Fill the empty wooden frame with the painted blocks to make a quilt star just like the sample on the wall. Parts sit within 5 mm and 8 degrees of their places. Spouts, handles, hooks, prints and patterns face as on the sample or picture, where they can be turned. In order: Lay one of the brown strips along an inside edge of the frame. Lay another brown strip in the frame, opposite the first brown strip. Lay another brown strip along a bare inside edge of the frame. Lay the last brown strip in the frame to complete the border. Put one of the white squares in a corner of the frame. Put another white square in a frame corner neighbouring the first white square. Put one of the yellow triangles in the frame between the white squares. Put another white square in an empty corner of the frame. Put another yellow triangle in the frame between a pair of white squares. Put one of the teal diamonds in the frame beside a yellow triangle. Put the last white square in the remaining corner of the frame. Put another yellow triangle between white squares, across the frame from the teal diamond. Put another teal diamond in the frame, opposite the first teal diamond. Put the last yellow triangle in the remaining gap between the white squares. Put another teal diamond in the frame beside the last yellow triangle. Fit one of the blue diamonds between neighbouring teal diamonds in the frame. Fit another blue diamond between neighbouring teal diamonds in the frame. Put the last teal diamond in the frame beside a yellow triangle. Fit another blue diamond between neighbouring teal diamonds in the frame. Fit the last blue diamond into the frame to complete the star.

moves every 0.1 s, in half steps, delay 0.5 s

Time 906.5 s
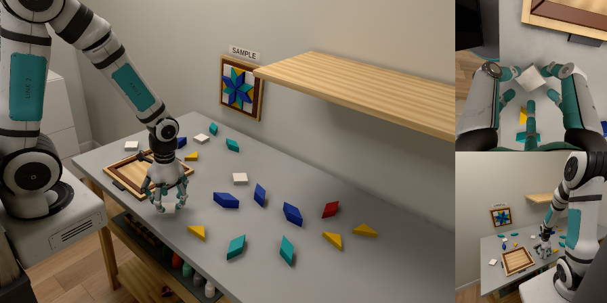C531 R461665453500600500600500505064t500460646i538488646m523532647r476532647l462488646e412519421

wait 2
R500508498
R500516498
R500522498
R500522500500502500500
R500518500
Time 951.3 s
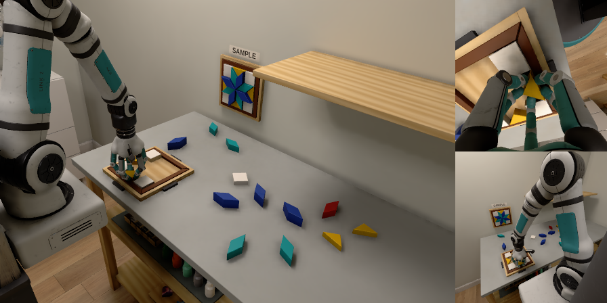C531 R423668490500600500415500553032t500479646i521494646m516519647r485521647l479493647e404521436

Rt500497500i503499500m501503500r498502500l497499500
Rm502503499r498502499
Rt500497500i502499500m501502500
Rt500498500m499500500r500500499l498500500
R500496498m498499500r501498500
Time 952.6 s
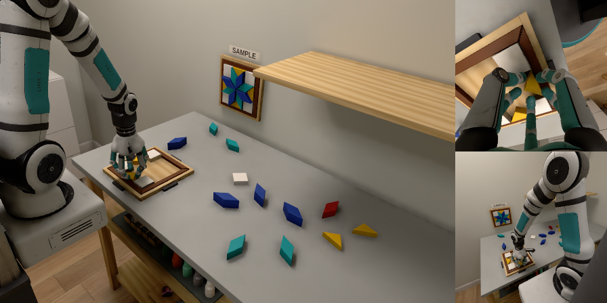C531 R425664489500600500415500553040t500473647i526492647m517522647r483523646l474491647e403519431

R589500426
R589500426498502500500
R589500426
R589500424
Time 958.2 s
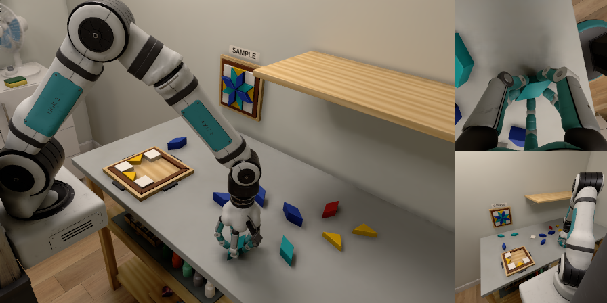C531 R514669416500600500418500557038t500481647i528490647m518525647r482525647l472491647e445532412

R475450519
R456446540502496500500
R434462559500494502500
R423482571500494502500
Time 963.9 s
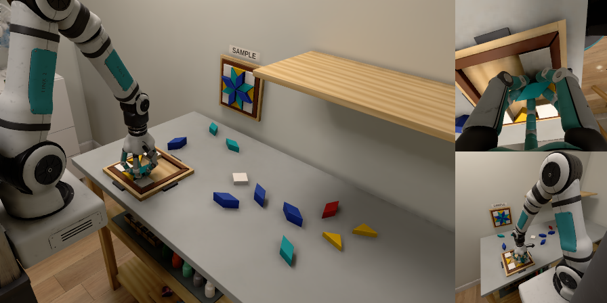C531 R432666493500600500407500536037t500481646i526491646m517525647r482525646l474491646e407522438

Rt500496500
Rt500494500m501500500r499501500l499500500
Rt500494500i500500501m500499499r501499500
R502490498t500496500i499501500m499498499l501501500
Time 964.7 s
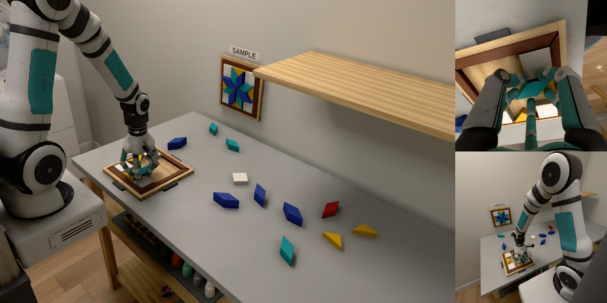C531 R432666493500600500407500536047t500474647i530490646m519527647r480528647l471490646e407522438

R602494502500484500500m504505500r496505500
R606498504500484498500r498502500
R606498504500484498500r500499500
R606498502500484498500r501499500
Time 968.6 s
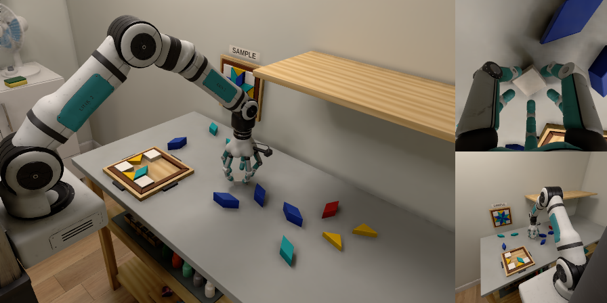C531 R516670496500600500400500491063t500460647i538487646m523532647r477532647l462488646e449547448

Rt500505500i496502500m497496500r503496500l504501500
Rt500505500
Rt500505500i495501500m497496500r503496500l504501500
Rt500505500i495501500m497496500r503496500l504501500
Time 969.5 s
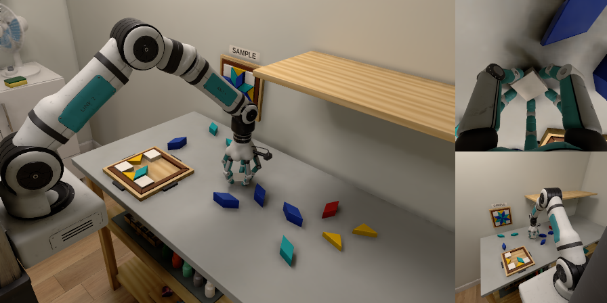C531 R516671496500600500400500491054t500466647i533489646m520528647r480528647l466489646e449548449

R498496500l506502498
R498484500m497495499r502496499l505501499
R494470498502502500500m499496499
R472458501502512500500
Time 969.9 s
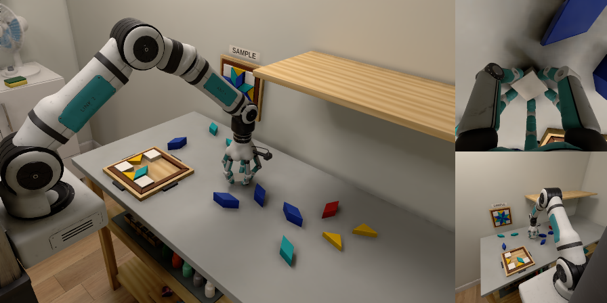C531 R516671496500600500400500491054t500465646i530490647m520528647r480528646l467489647e449548449

R446454506500522500500
R424468511500528500500
R412486514500534502500
R408496512500536502500
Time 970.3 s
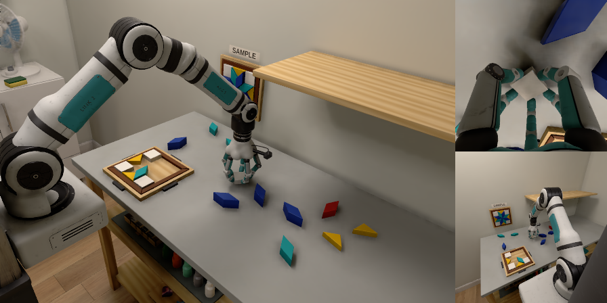C531 R516668497500600500400500491051t500465646i530490646m518527647r481527646l468490646e448546448

R410498512500536500500
R410500512500536500500
R408498512500536502500m500496499r500496500
R408498514500534502500
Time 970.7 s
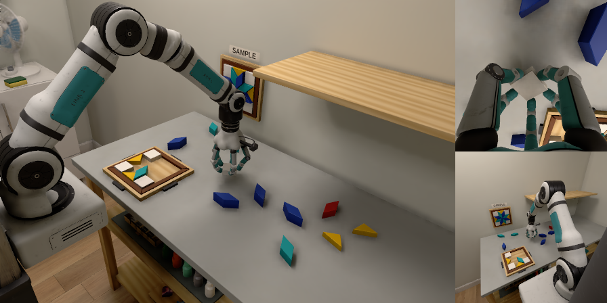C531 R501662499500600500401500512051t500465646i530490646m518526647r481527646l468490646e439538447

R410498512500534502500
R414498512500534502500
R418498509500532500500
R430498509500528500500i496501499l505500499
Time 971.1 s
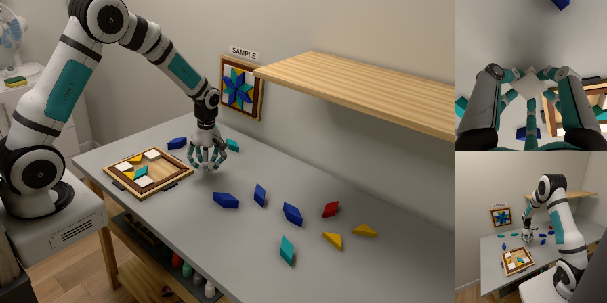C531 R482662502501600500407500538051t500465646i530490646m518526647r481527646l468490646e429532446

R446500506500522502500
R470502501500514502500
R486506499
R496504498
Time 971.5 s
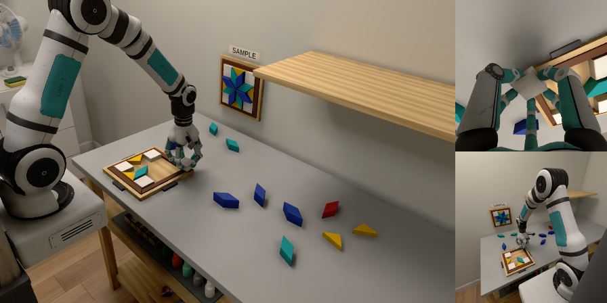C531 R463662505501600500419501559051t500465646i530490646m518526647r481527647l468489646e420528446

hold
hold
hold
hold
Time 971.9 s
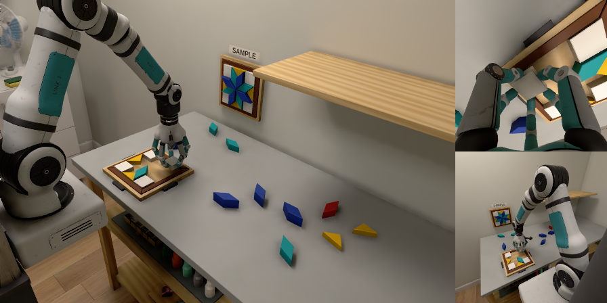C531 R455663506500600500427500568051t500465646i530490646m518526647r481526647l468489647e417527446

R502498498
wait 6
R498504498
R498508500i496500499m501497499r500497499l506501498
R498508500502498500500
R500504500
R500508496500500500500
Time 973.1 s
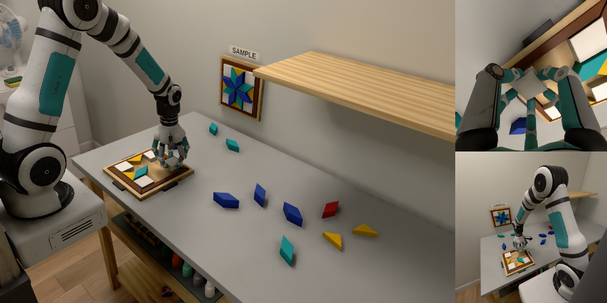C531 R455663506500600500426500568051t500465646i530490646m518526647r481526647l468489647e417527446

R500514496
R502512498
R506506500
R506502498
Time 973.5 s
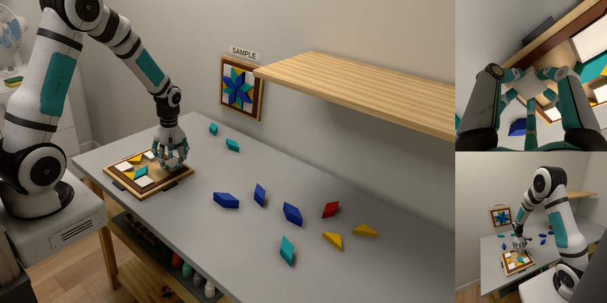C531 R455665507500600500426500567051t500464646i530489646m519526646r481526647l468489647e418528447

hold
hold
hold
Rt500502499i498500499m500498499r500498499l502500499
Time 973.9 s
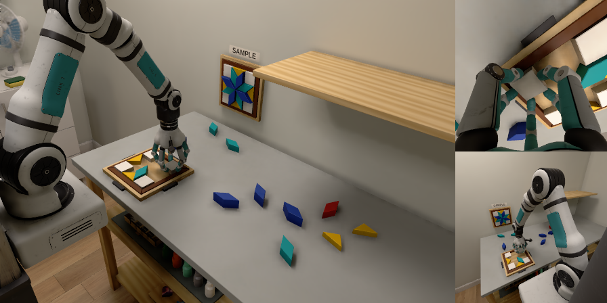C531 R455668506500600500426500567051t500464646i530490647m519526646r481526647l468489646e419529449

Rt500501500i499500500m500500501r500499500l501500500
Rt500499500i501500500m500501500r500501500l499500500
Rm501501500r499501500
Rt500499500i501499500r499501500l499500500
R500498498t500498500i501499500m502501500r498501500l498499500
Rt500498500i502499500m502502500r498502500
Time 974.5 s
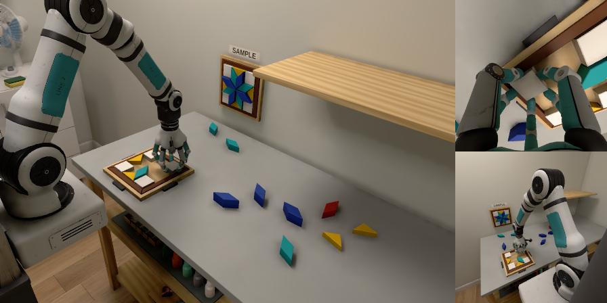C531 R456668506500600500426500567052t500464646i531490647m519527647r481527647l468489647e419529449

Rl498499500
Rt500500499i504499500m502502500r498503500l498500500
Rt500501500
R500490498r499501500
R500474498i501500500
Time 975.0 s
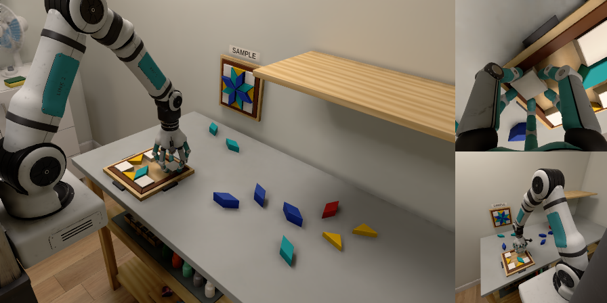C531 R456668506500600500426500567055t500462647i532489647m520528647r480528647l466489647e419529449

R500466498t500502500i496502500m497497500r503496500l504501500
R500468496t500505500i495502500m497496500r503495500l505502500
R500480498t500505500i495502500m497496500r503495500l505502500
R500490498t500501500i498500500m499499500r501498500l501501500
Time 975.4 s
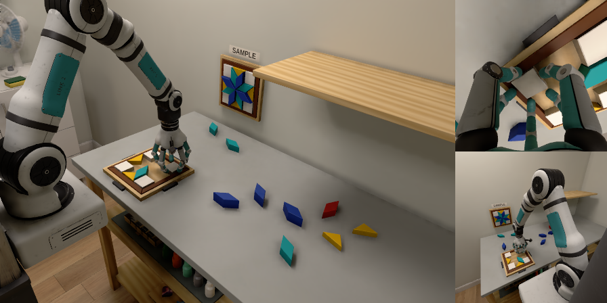C531 R456668506500600500426500567060t500462646i535488647m522530647r478531647l465488647e419529449

Rt500503499i494502498m496495498r504495498l506502498
Rt500501500i499500500m499499500r501499500l501500500
Rt500503500i496501499m498497499r503497499l504501499
Rt500503499i497501499m498497499r502497499l503501499 B501496500
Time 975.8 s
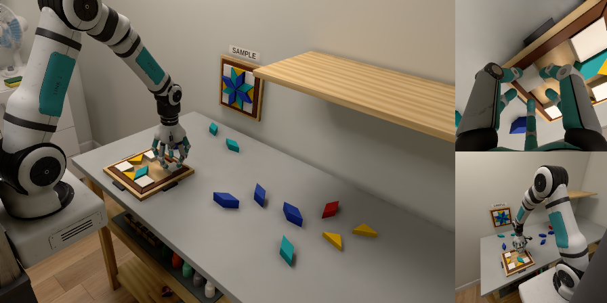C531 R456662506500600500426500567053t500465647i533489647m520528647r480528647l468489647e417527445

Rt500501500i501500500m501501500r499501500l499500500 B502485500
Rl498499501 B505471501
R506498494t500499501m502502501 B508457501
B510447501
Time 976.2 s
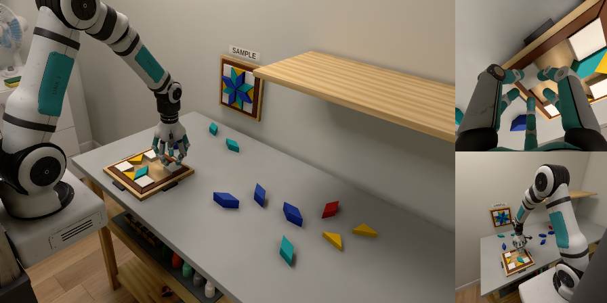C531 R456661506500600500426500567046t500468646i529490646m518525646r482524646l471491646e417527445

B510443501
B509446501
B508453501
B507464501
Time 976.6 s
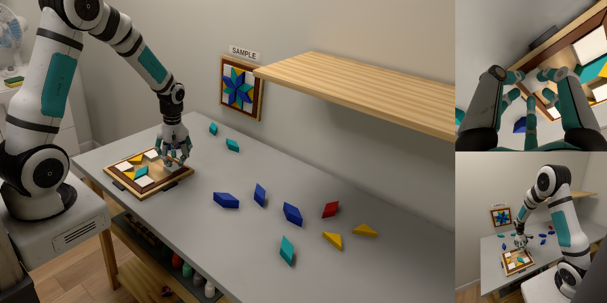C531 R462661502500600500426500567045t500469646i529491646m518525646r482524646l471491646e426527439

B504479500
hold
hold
hold
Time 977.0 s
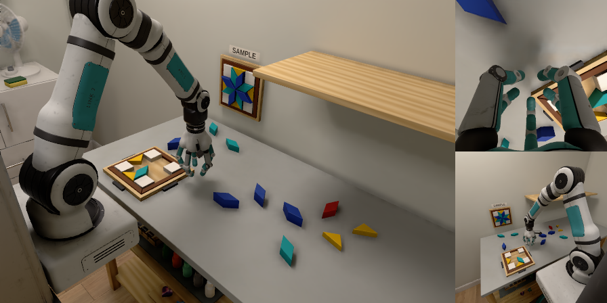C531 R483661489500600500426500567047t500469647i530490646m519526646r482525646l471490647e446527427

hold
hold
hold
hold
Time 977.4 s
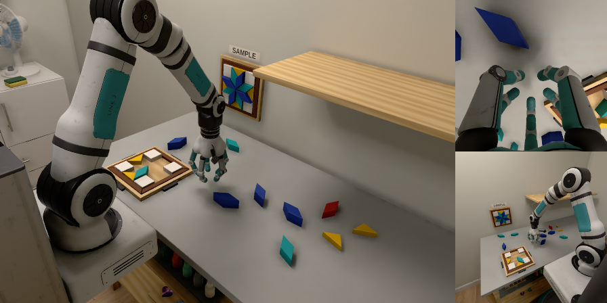C531 R489661485500600500426500567047t500469647i530490646m519526646r482525646l471490647e450527424

hold
R509498488500504500500
R523498475500510500500
R544496454500520500500
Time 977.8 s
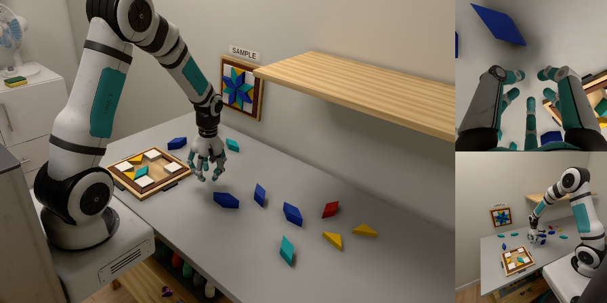C531 R489661486500600500426500567047t500469647i530490646m519526646r482525646l471490647e450527424

R561496437500528500500
R573498427500532500500
R577500423500534500500
R579498421500536500500
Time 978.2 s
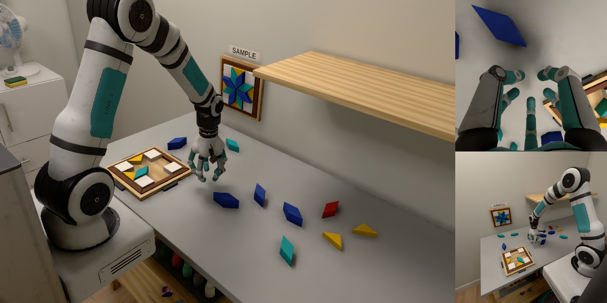C531 R490661484500600500427500569047t500469647i530490646m519526646r482525646l471490647e451527423

R579498421500536498500
R577498421500534498500
R577500423498534500500
R579500423498536500500
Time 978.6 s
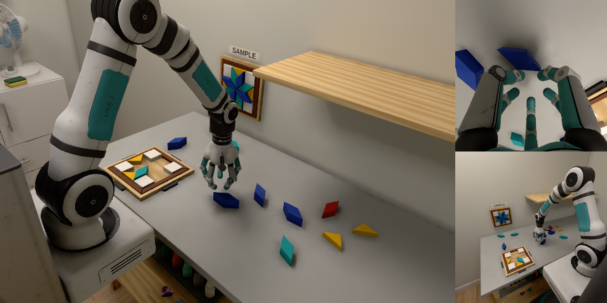C531 R504661471500600500443500582047t500469647i530490646m519526646r482525646l471490647e456526418

R579498423500536498500
R577498423500534498500
R579498423498534498500
R581500427498536500500
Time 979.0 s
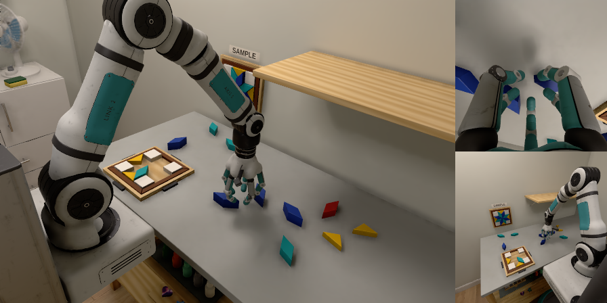C531 R520661455500600501466499594047t500469647i530490646m519526646r482525646l471490647e463527412

R583498430500536500500
R585498436500536498500
R590498442500538498500
R594500454498538500500
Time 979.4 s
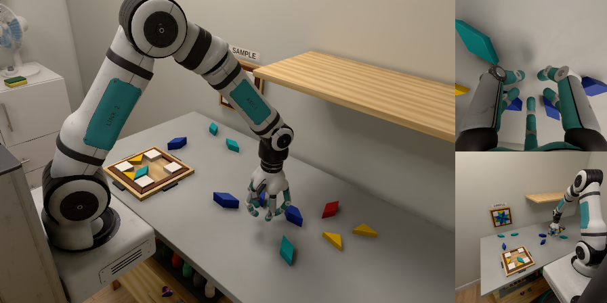C531 R537661438500600501492499600047t500469647i530490646m519526646r482525646l471490647e471530407

R599500472498536500500
R600498504500532498500
R597498530500528498500
R592498548500524498500
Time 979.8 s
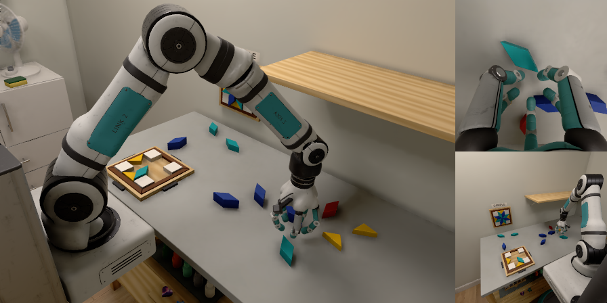C531 R556661424500600501519499598047t500469647i530490646m519526646r482525646l471490647e481535402

R590498554500522498500
R582496551500520498500
R574498547500518498500
R564502539502516498500
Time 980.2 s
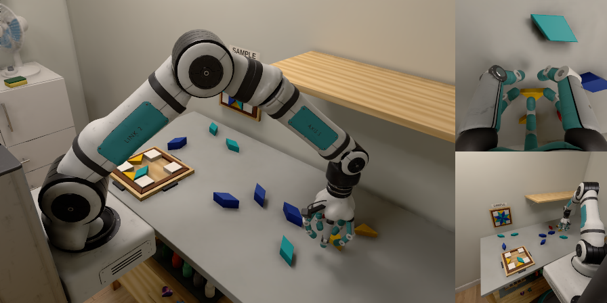C531 R577661421499600500543500590047t500469647i530490646m519526646r482525646l471490647e494548403

R555508534502514498500
R539514522500510498500
R516518511500504498500
R502512504
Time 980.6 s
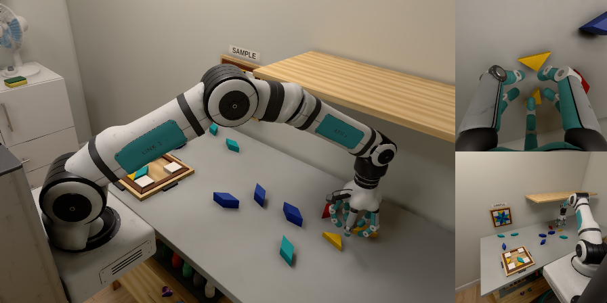C531 R596661432499600500557501582047t500469647i530490646m519526646r482525646l471490647e505566408

hold
hold
hold
hold
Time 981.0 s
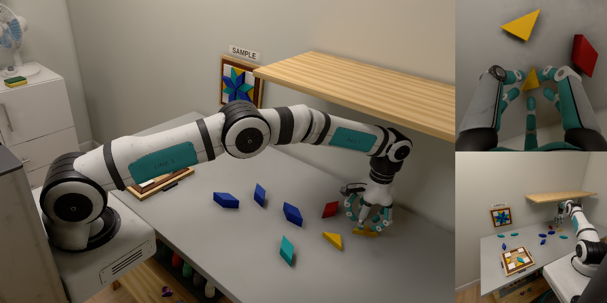C531 R607665438499600500564501577047t500469647i530490646m519526646r482525646l471490647e510583411

hold
R496496500
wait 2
R496498500
hold
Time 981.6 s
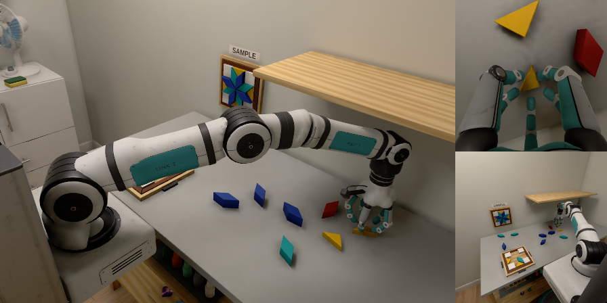C531 R607666438500600500564500577047t500469647i530490646m519526646r482525646l471490647e510583411

hold
hold
R498510498
R496524498500502500500
R496528498
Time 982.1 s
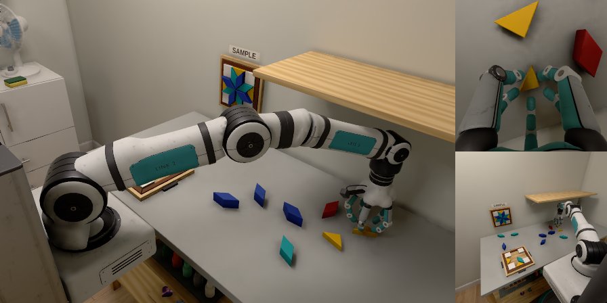C531 R606666438500600500564500577047t500469647i530490646m519526646r482525646l471490647e510582411

R496522500
R496510500
hold
hold
Rt500502500i499500500m499499500r501499500l502501500
